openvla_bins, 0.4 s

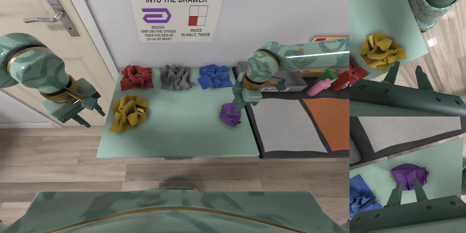R 252 -47 538, 2 50 86, -2 86 -50, 30. L -258 5 423, 1 50 87, -64 67 -38, 43. Base. Head 0 60. Camera 1272, 0 -50 -87

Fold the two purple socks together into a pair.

126 136 138 139 127 129 63 128 128 128 128 128 128 100 128 128 128 128 128
